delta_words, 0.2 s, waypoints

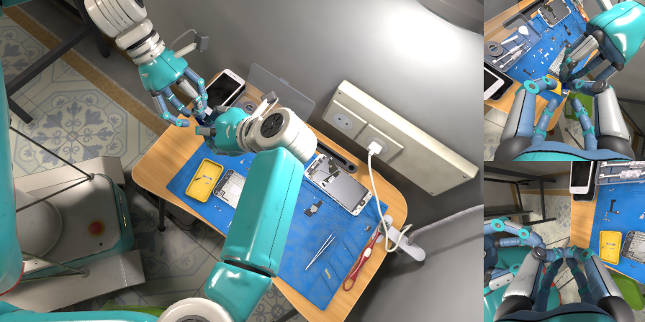R -36 605 300, -58 71 41, 0 50 -87, 7, tips 0 -8 121, 7 0 122, 0 12 123, -12 0 122. L -66 578 321, 51 75 -43, 61 -67 -43, 34, tips 0 23 123, 23 0 123, 0 -24 123, -24 0 124. Base. Camera 785, 4 93 36, 100 -5 0

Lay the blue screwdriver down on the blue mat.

R right 1 near 1 ccw 1 close 7t500506497i488500492m500485492r512500493 L left 15 up 19 away 11 tipaway 0 close 1t500500500i500500500m500500500r500500500 B500500500
